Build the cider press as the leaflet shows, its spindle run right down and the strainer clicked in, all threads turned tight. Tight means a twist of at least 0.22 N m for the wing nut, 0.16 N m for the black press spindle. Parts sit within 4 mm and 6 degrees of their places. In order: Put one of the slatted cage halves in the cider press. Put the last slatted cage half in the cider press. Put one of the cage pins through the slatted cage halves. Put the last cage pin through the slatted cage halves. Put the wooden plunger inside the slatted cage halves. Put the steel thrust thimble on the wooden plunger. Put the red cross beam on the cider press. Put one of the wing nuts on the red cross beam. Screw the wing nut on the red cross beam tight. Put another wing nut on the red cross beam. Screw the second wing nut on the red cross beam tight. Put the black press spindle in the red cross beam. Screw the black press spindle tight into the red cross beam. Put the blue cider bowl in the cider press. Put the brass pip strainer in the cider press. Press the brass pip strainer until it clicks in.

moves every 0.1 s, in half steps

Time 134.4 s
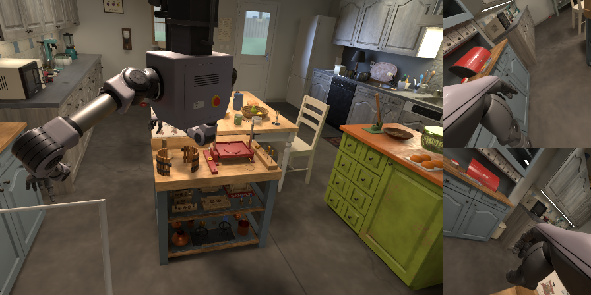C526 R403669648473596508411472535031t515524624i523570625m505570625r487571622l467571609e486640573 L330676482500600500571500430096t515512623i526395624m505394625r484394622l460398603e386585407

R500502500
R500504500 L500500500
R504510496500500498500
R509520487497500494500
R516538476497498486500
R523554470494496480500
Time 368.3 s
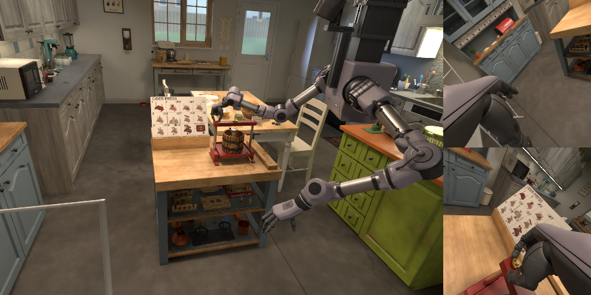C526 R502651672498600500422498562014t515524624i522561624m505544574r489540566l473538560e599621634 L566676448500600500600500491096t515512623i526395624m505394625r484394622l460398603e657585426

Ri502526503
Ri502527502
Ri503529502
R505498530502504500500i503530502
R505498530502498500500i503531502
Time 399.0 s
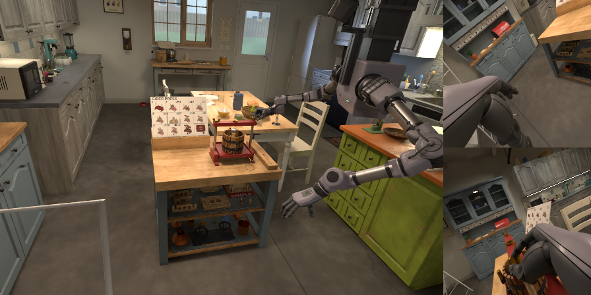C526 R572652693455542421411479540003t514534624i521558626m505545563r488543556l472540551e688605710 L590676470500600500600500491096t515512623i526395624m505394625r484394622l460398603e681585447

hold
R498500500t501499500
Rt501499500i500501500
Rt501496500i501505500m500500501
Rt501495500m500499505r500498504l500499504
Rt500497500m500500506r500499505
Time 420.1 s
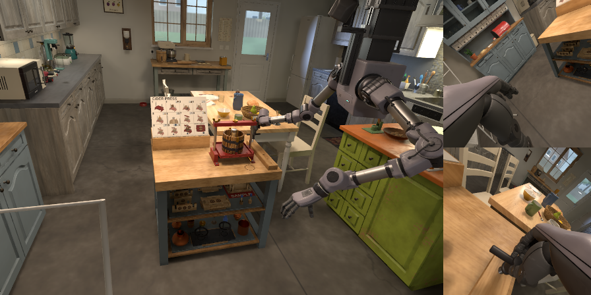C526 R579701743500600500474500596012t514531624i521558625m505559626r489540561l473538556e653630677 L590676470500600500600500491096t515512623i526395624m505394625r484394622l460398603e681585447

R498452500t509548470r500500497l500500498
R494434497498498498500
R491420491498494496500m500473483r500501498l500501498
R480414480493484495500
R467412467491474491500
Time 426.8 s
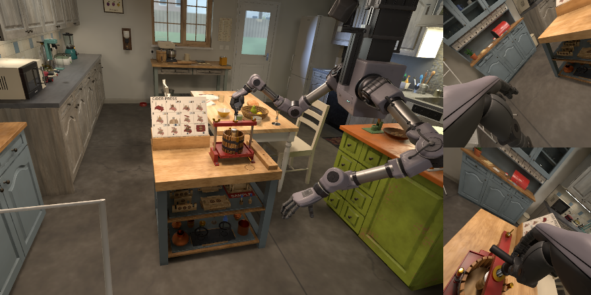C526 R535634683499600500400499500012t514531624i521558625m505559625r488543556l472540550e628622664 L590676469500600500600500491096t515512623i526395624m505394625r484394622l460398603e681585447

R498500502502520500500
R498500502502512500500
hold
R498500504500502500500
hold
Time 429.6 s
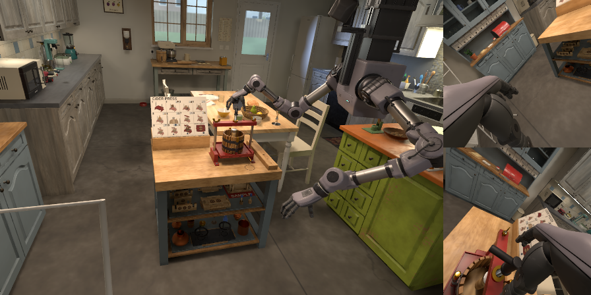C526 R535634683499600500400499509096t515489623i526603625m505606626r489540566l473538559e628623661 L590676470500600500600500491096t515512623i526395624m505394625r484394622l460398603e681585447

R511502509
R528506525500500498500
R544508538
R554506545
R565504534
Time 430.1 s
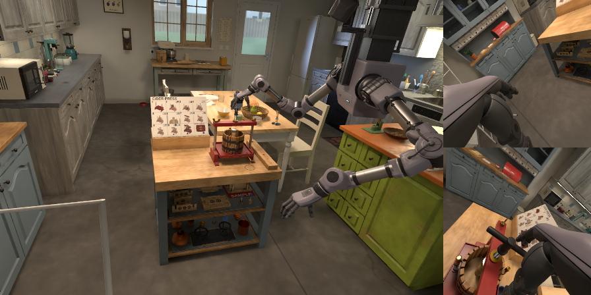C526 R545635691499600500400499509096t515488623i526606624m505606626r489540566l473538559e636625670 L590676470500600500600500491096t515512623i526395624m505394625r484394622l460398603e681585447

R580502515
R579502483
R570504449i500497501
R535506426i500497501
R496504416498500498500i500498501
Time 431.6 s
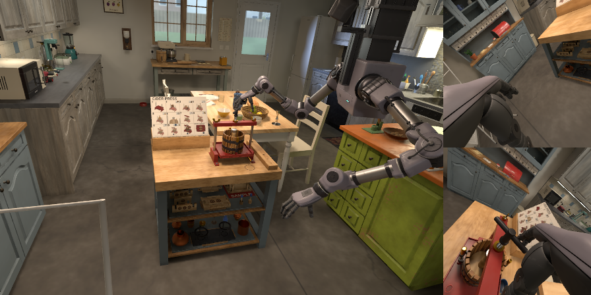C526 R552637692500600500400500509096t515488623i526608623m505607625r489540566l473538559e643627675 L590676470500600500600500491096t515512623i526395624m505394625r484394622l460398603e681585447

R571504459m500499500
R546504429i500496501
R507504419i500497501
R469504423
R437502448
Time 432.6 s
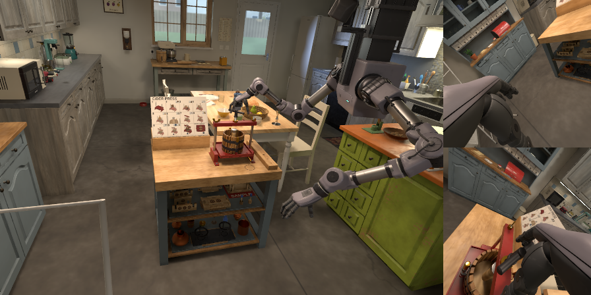C526 R541639684500600500400500508096t515488623i526604625m505607625r489540566l473538559e634627662 L590676469500600500600500491096t515512623i526395624m505394625r484394622l460398603e681585447

R545502570
R572502544
R581504505
R577506469m500499500
R552506437
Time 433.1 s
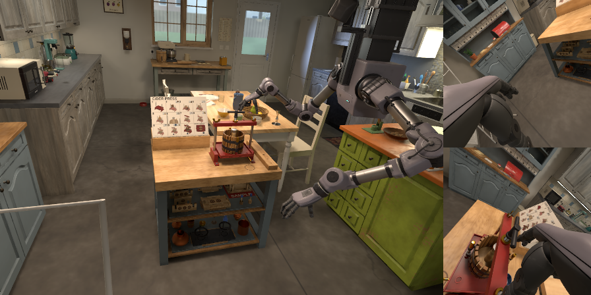C526 R559640688500600500400500509096t515488623i526605625m505607625r489540566l473538559e651630676 L590676470500600500600500491096t515512623i526395624m505394625r484394622l460398603e681585447

R517504418
R477502420
R442502437i500502499
R423502471
R418502508
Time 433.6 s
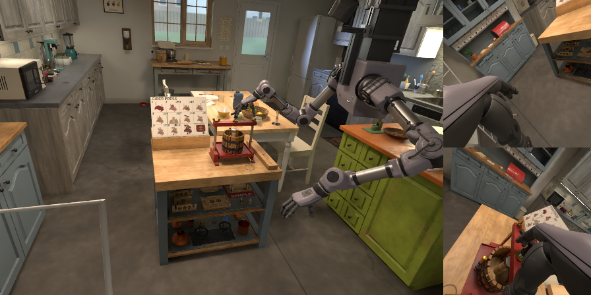C526 R548640673500600500400500509096t515488623i526602625m505605626r489540566l473538559e641633655 L590676469500600500600500491096t515512623i526395624m505394625r484394622l460398603e681585447

R434502544
R459500574m500503500
R498500583
R537502575
R567504548m500500499
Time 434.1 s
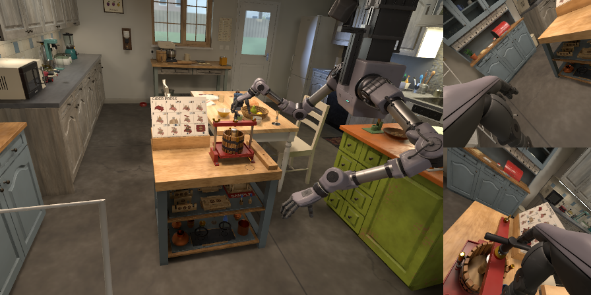C526 R546641691500600500400500509096t515488623i526603625m505608626r489540566l473538559e638627669 L590676470500600500600500491096t515512623i526395624m505394625r484394622l460398603e681585447

R582504515
R578506477m500499500
R559506442
R523504422i500503499
R486502417i500504498
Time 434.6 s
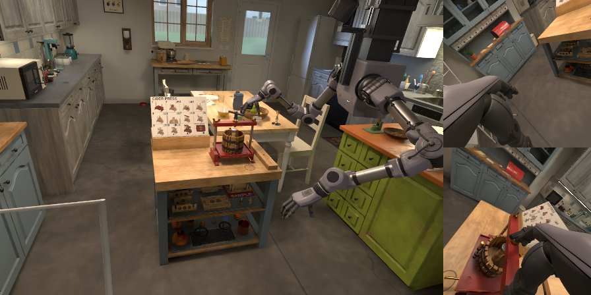C526 R559642680500600500400500509096t515488623i526603625m505606625r489540566l473538559e653634669 L590676470500600500600500491096t515512623i526395624m505394625r484394622l460398603e681585447

R452502434
R424502461i500505498
R418500500
R427502537i500503499
R454502569m500503499
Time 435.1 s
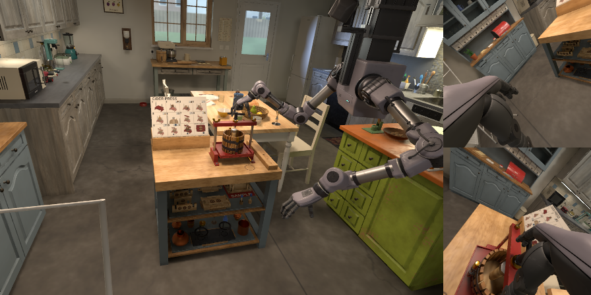C526 R542643678500600500400501509096t515488623i526605625m505605626r489540566l473538559e636630657 L590676469500600500600500491096t515512623i526395624m505394625r484394622l460398603e681585447

R490502583
R527502578i500501500
R559502557
R578504523
R583504486m500499501
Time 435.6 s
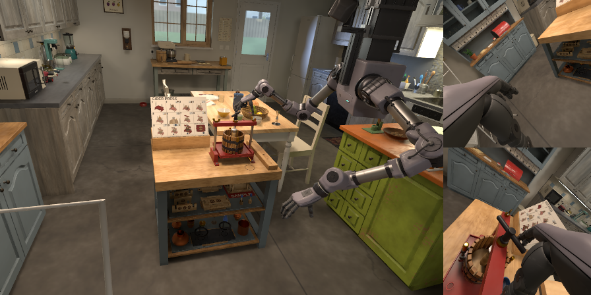C526 R553643691500600500400500509096t515488623i526609623m505608625r489540566l473538559e646629674 L590676470500600500600500491096t515512623i526395624m505394625r484394622l460398603e681585447

R566506450i500497501m500499501
R535504424i500496501
R494502418i500498501m500499500
R457502428
R431502454
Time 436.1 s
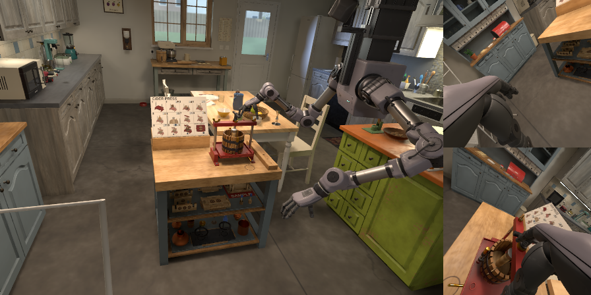C526 R554644674500600500400500509096t515488623i526604625m505605626r489540566l473538559e649636659 L590676469500600500600500491096t515512623i526395624m505394625r484394622l460398603e681585447

R419502489
R426502525
R448502549i500501500m500503499
R477502554
R496502547m500502500
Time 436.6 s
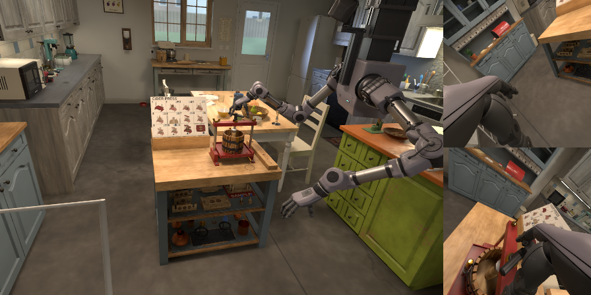C526 R541645682500600500400500509096t515488623i526604625m505607625r489540566l473538559e636629660 L590676470500600500600500491096t515512623i526395624m505394625r484394622l460398603e681585447

R503500528
R503500512
hold
Rm500499500
Rm500498500
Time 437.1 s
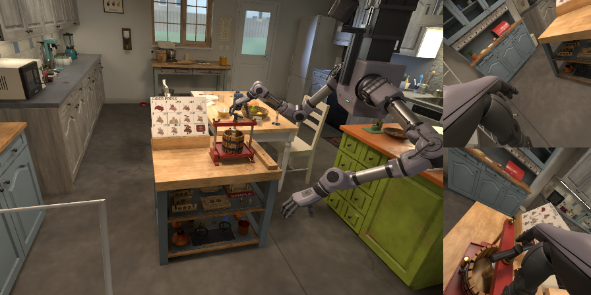C526 R541645684500600500400500508096t515488623i526604625m505608625r489540566l473538559e637629664 L590676469500600500600500491096t515512623i526395624m505394625r484394622l460398603e681585447

hold
Rm500498500
Rm500498500
hold
Rm500497500
hold
Rm500497501
hold
Rm500497501
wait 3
Rm500496500
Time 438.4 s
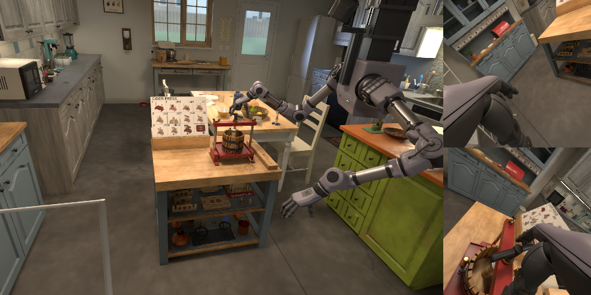C526 R541645684500600500400500508096t515488623i526604625m505607625r489540566l473538559e637629664 L590676469500600500600500491096t515512623i526395624m505394625r484394622l460398603e681585447

hold
Rm500496501
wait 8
Rm500496500
hold
hold
R496500500500502500500t500506501i500499500m500497500
R492500497500504500500t500510501i500495500m500499500
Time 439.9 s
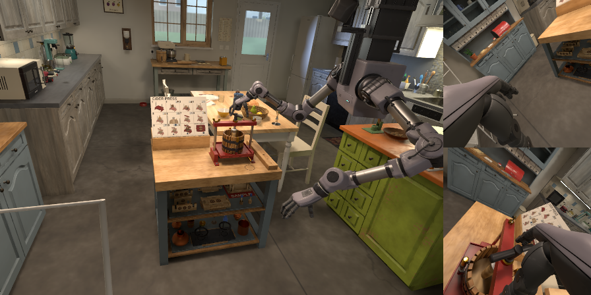C526 R541645684500600500400500509096t515492624i526602626m505605625r489540566l473538559e636628663 L590676470500600500600500491096t515512623i526395624m505394625r484394622l460398603e681585447

R489498495500506502500t500509501i499493500
R489500495t500507500i499492499m500501500
R490500497500504500500t500506500i500496500m500501500
R489500495500504500500i500495500
R487500495502504500500t500508501i500496501m500495501
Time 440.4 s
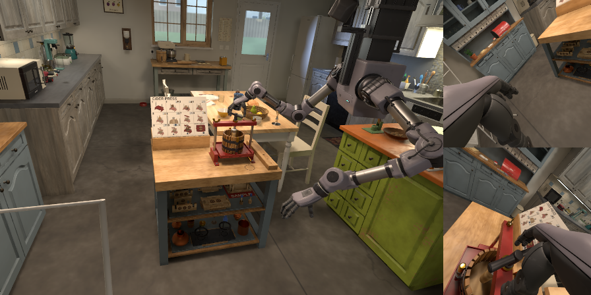C526 R538645683499600500401499513081t515503624i525592625m505606625r489540566l473538559e634628661 L590676470500600500600500491096t515512623i526395624m505394625r484394622l460398603e681585447

R489500495502504500500t501526499i499487501m500485501r500500498l500500498
R490500497500506502500t500499500i500499500m500498500r500500501l500500501
R490500497500510502500m500500499r500500501l500500501
R492500497500520500500m500499499
R494500497500530500500
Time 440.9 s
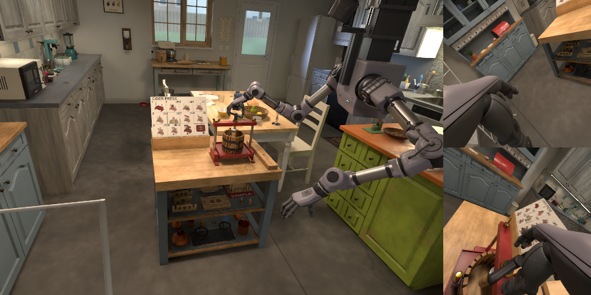C526 R535645683499600500403499525074t515504624i524590626m505597625r489540566l473538560e631627657 L590676470500600500600500491096t515512623i526395624m505394625r484394622l460398603e681585447

R496500500500540500500m500495500
R498500500500544500500m500495500
R498500500500544500500t500509500i500496500r500500499l500500499
R498500500502540500500t501502500i500500499m500499500
R498500500502534500500t502507500i500498500m500496500
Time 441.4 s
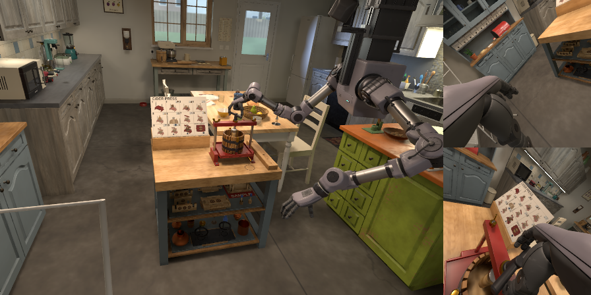C526 R535645683499600501419499558072t513504624i524588625m505594625r489540565l473538559e628627649 L590676470500600500600500491096t515512623i526395624m505394625r484394622l460398603e681585447

R498500500500528500500t502511500i500497500m500493500r500500497l500500497
R498498502500524500500t502508501i500497501m500494500
R500498502500520500500t503505501i500500501r500500497
R500500500500518500500t503502500i500502500r500500497l500500498
R500500500500514500500t503501500m500496500l500501498
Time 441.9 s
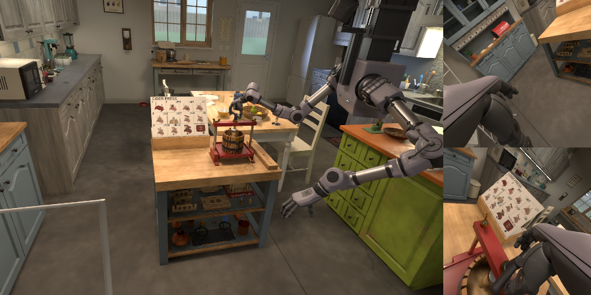C526 R534645683499600500431499572069t512506624i524587626m505593625r489540561l473538555e626625645 L590676470500600500600500491096t515512623i526395624m505394625r484394622l460398603e681585447

R500500500502510500500t503500500i500502499r500501499l500501499
Rm500497500r500501501l500500501
R500500500500504500500t503500500r500500502
Rl500500502
Rr500499502
Rt504500501l500500501
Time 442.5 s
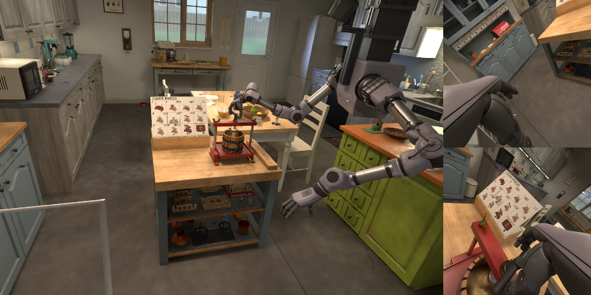C526 R534645683499600501432499574071t511505624i524589625m505593625r489540563l473538557e625625645 L590676470500600500600500491096t515512623i526395624m505394625r484394622l460398603e681585447

hold
R502500500500504500500r500500501l500499501
R502500500500506500500t504500500i500501500
R502500500500510500500t504504500i500499500m500496499
R502500500500512500500t504506500i500498500m500494499r500501498l500501498
Rt505505501m500495500r500500497l500500498
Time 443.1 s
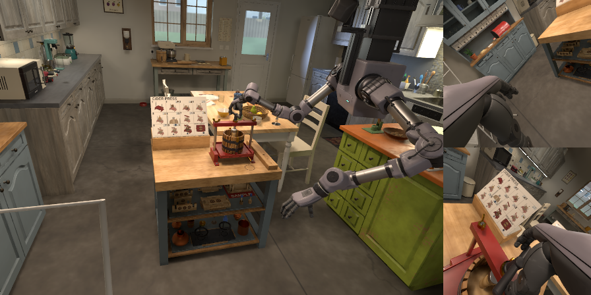C526 R534645683499600500435499576070t509506624i524588625m505594625r489540563l473538557e625625644 L590676469500600500600500491096t515512623i526395624m505394625r484394622l460398603e681585447

R502500502502508500500t506503500r500500497l500500498
Rt506501500i500501500m500496500r500500498l500500499
Rt506501501r500501500
Rr500500501l500500501
Rt507501501i500501500r500500502
Rt507500500
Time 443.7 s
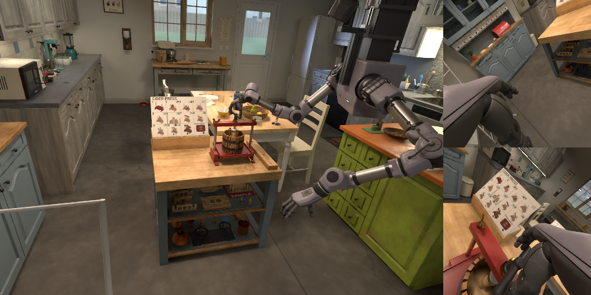C526 R534645683499600501435499576071t508505624i524588625m505593625r489541562l473538556e625625644 L590676470500600500600500491096t515512623i526395624m505394625r484394622l460398603e681585447

R504500502500500498500t507501500l500500501
R504498502500494498500r500500501
R504492502500486500500
R504482500500480500500t504500501m500497500
R506466501500484500500l500500501
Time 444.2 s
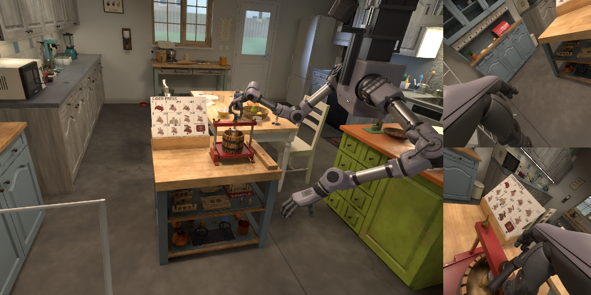C526 R535642683499600501426499567070t514505624i524589625m505591625r489541563l473538557e626625646 L590676470500600500600500491096t515512623i526395624m505394625r484394622l460398603e681585447

R513458505500496496500i500501500r500500501
R529470513499516490500t500498500r500499503l500500502
R548488522501534486500i500501500
R565518526502550482500
R575542527504558480500
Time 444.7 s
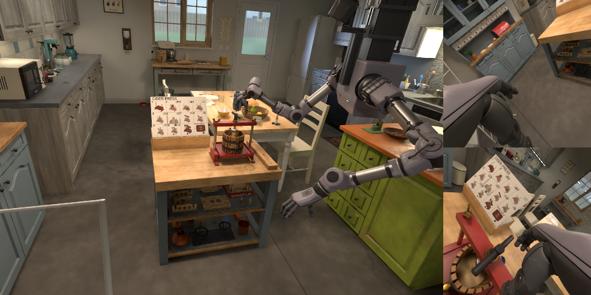C526 R547640687510599500446506584072t514503625i524590625m505590625r489540566l473538559e625625647 L590676470500600500600500491096t515512623i526395624m505394625r484394622l460398603e681585447

R579558527510560481500
R579564525515560485500
R580568519521560490500
R582568513530558493500
R583568504538552498500
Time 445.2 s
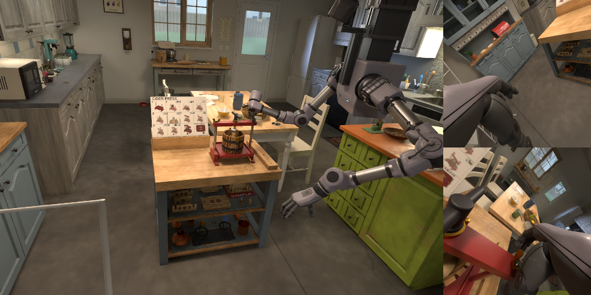C526 R568656693521597509497491600072t514503625i524590625m505590625r489540566l473538559e634631645 L590676470500600500600500491096t515512623i526395624m505394625r484394622l460398603e681585447

R582568496544544502500
R583566488551532503500
R585568480556522503500
R584568474558508503500
R578566475554496501500
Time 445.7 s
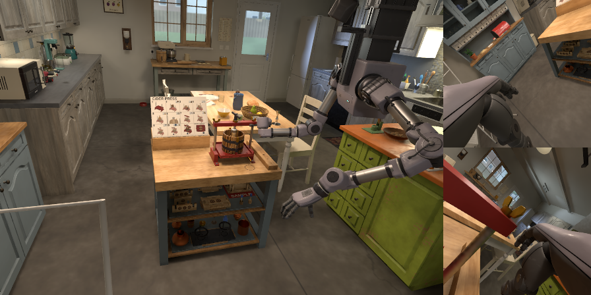C526 R590673690523584549518447583072t514503625i524590625m505590625r489540566l473538559e652640634 L590676469500600500600500491096t515512623i526395624m505394625r484394622l460398603e681585447

R572560475548490500500
R560550478538488500500
R539532486524490500500
R520516494512494499500
hold
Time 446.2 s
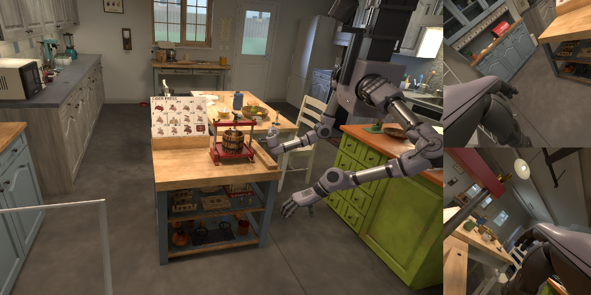C526 R601682687518568571511427568072t514503625i524590625m505590625r489540566l473538559e666642630 L590676470500600500600500491096t515512623i526395624m505394625r484394622l460398603e681585447

hold
hold
B501501503
B504502511
B507504523
B511506536
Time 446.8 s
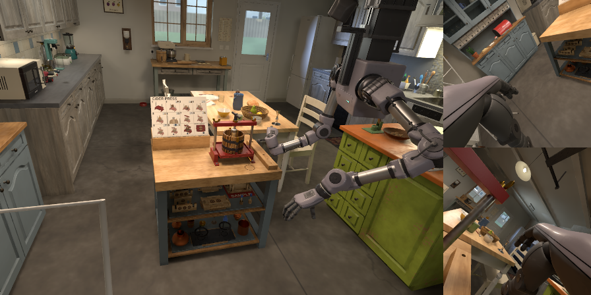C526 R596682684516569571509427568072t514503625i524590625m505590625r489540566l473538559e663642628 L592676466500600500600500494096t515512623i526395624m505394625r484394622l460398603e684585446

B514508548
B517510558
B519512566
B521513572
B522513576
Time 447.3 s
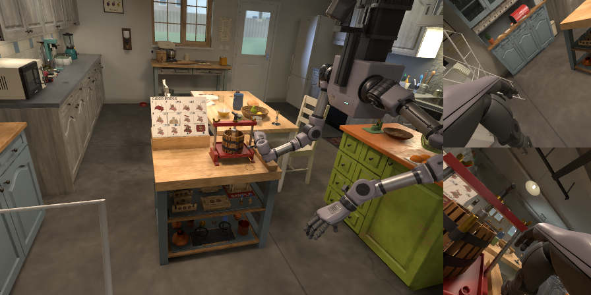C526 R567682657501569573494427569072t514503625i524590625m505590625r489540566l473538559e644642618 L610676444500600500599500516096t515512623i526395624m505394625r484394622l460398603e704585444

B522514579
B522514580
B522514577
B521513572
R500500502 B519511567
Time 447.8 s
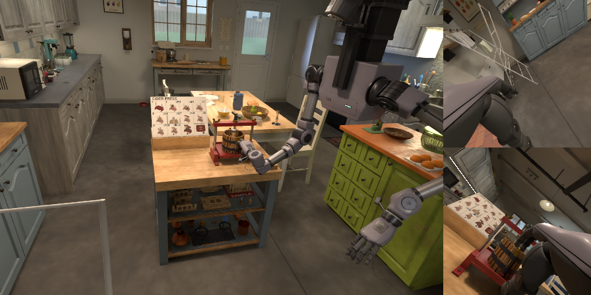C526 R539682615481569570475427564072t514503625i524590625m505590625r489540566l473538559e624642599 L640676422500600500590500543096t515512623i526395624m505394625r484394622l460398603e730585448

B517510559
B514508549
B511506537
B507504524
B503502512
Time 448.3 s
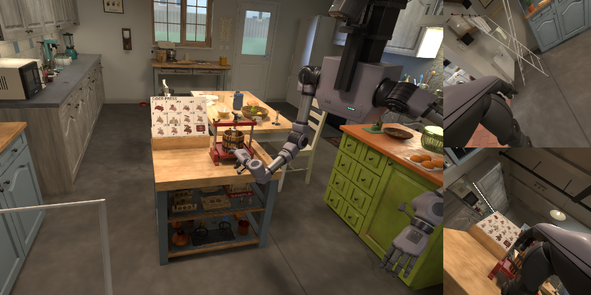C526 R529682587469569566465427559072t514503625i524590625m505590625r489540566l473538559e615642585 L660676413500600500582500557096t515512623i526395624m505394625r484394622l460398603e744585454

hold
hold
hold
hold
hold
hold
